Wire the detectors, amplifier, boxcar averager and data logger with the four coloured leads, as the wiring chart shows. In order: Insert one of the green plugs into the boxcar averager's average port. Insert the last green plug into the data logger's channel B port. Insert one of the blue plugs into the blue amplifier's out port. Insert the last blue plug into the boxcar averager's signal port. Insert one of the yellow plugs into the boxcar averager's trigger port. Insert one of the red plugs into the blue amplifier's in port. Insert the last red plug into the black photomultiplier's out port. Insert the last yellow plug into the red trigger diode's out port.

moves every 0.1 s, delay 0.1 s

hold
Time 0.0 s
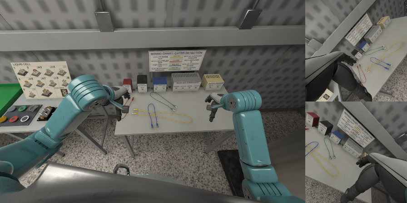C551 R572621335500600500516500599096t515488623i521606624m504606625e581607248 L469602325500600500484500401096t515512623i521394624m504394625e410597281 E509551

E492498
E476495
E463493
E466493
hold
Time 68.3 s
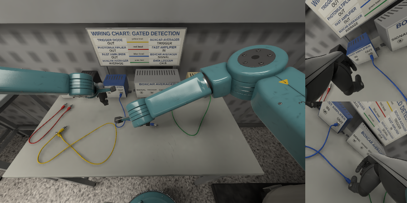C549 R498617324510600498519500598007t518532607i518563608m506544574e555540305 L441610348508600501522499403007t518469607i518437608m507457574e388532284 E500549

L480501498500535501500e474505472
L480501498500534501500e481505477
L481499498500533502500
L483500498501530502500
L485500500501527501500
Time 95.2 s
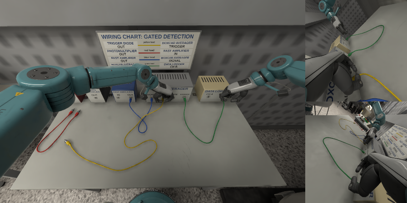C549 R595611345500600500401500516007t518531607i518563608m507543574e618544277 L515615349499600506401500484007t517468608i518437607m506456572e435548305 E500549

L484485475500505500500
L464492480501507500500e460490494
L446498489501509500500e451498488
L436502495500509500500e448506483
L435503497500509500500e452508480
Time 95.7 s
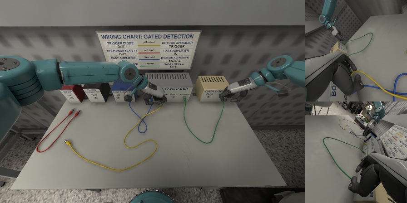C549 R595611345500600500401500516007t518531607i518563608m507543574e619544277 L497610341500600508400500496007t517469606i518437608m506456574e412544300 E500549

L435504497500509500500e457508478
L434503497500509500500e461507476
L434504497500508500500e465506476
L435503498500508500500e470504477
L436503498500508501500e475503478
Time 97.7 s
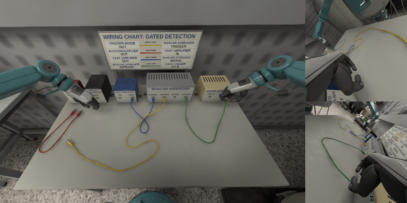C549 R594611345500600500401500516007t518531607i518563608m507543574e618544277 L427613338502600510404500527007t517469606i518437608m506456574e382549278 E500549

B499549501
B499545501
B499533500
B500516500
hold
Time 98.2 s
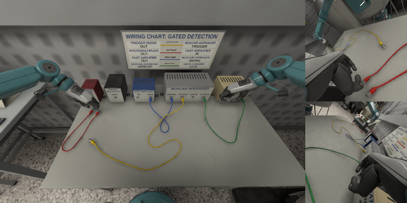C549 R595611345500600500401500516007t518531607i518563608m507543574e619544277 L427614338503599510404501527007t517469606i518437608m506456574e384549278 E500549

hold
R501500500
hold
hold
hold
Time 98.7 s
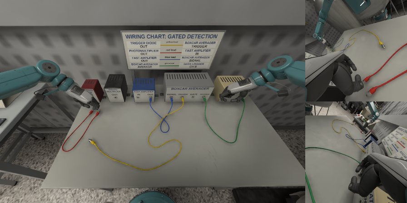C549 R595611345500600500401500516007t518531607i518563608m507543574e619544277 L427614338503599510404500527007t517469606i518437608m506456574e383549278 E500549

hold
hold
L500512499
L500524499
L500530499
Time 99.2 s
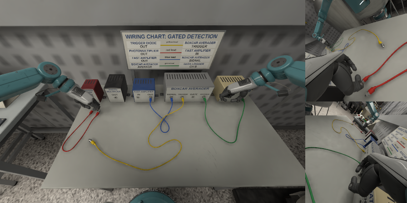C549 R595611345500600500401500516007t518531607i518563608m507543574e618544277 L427619338503600510404500527007t517469606i518437608m506456574e384551279 E500549

L500528499
L500523499
L501518500
L500513500
L500509499
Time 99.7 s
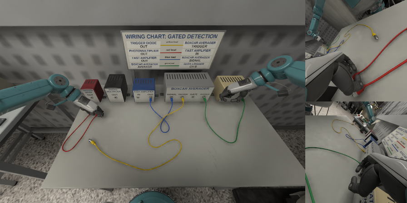C549 R595611345500600500401500516007t518531607i518563608m507543574e618544277 L427629338503599510404500527007t517469606i518437608m506456574e386556280 E500549

L499508499
hold
hold
Lt501500501
Lt501498500i500503500
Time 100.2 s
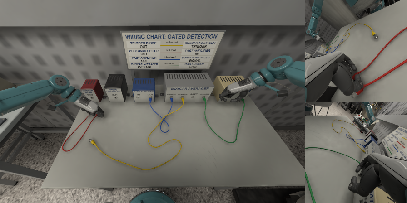C549 R595611346500600500401500516007t518531607i518563608m507543574e618545278 L427629338502599511404499526007t517469606i518437608m506456574e386556280 E500549

Lt500495500i500505500
hold
Li501505500
Li500504501
Li500504501
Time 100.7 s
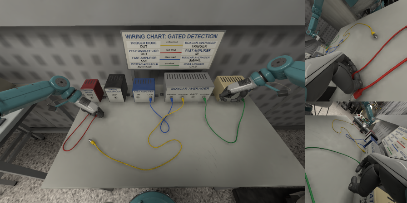C549 R595611345500600500401500516007t518531607i518563608m507543574e618544277 L427631337503599510404500527000t517464606i519443607m506456574e386557280 E500549

Lt500501500i500504500
Li500501499
Lt501497498i501503498m500500498
Lt501493496i501505497m500500497
L499501500t501493496i501506497m500500497
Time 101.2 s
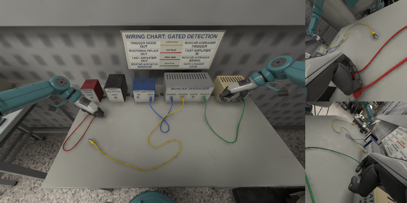C549 R595611345500600500401500516007t518531607i518563608m507543574e618544277 L427631337503599510404500527000t518463605i519446606m506456572e386557280 E500549

L499494500t501493497i501507498m500500497
L500484500m500500497e496489499
L502473500t501494498i501506498m500500497e494484498
L503469499t501496499i501504498m500500497e493484497
L507472499t501497499i501503498m500500497
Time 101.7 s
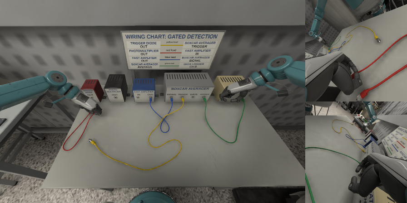C549 R595611345500600500401500516007t518531607i518563608m507543574e618545277 L428621337503599510404500527000t518463606i519447608m506456567e384552279 E500549

L511478499m500500497
L509487500
Lm500499498
L500500500
hold
L502500500
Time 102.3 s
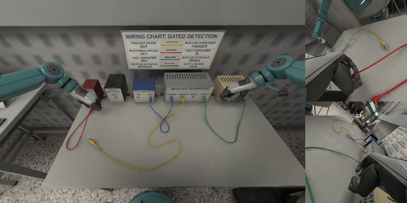C549 R595611345500600500401500516007t518531607i518563608m507543574e619544277 L431615337503599510404500527000t518463606i520446608m506455564e383549279 E500549

L513500500500498500500
L526500501499495500500
L540500502499492501500
L550499502499490501500e512497513
L557499502499488500500e517495518
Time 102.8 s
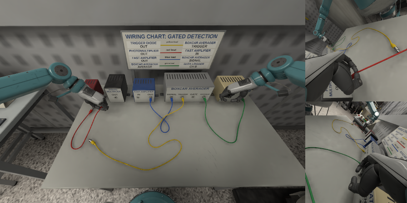C549 R595611345500600500401500516007t518531607i518563608m507543574e619544277 L444615337501600509402499518000t518463606i520446608m506455563e387549283 E500549

L560499503499487500500t500495498i500504498
L559499502499488500500i500505498
L554500502499489499500t501494497i501506497
L544504506499491499500t501493497i501507496m500500499e526498518
L532508509500493500500t501492496i501508495
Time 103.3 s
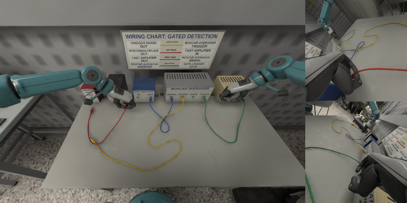C549 R595611345500600500401500516007t518531607i518563608m507543574e618544277 L474615339499600506400500497000t517463606i519447608m506455563e400548293 E500549

L518512514500496500500t501491496
L507515516t501493497i501507496
L501511516t501496498i501505497
L500505513t501495498
L500501508
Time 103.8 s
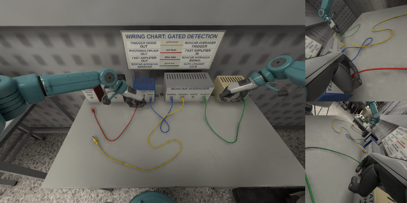C549 R595611345500600500401500516007t518531607i518563608m507543574e619544277 L481621346499600506400499492000t517462606i519447608m506455563e409552297 E500549

Lt501496499i501504498
Lm500500501
hold
Lt501496498
hold
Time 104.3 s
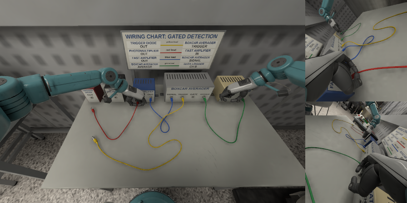C549 R595611345500600500401500516007t518531607i518563608m507543574e618544277 L481621347499600506400500492000t517463606i519446608m506455563e409552297 E500549

hold
L499500504500498500500
L499499508500496500500
L500499509500496500500
L500499507
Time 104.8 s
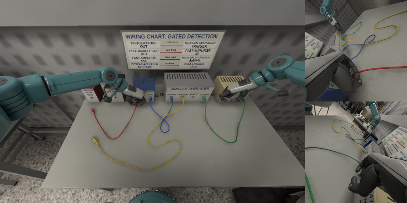C549 R595611345500600500401500516007t518531607i518563608m507543574e618544277 L481621350499600506401500488000t517463606i519446608m506455563e410552298 E500549

L500500506
L500500506
L500500505i501505497
Lt500494498i501506497
Lt500493497i501506496
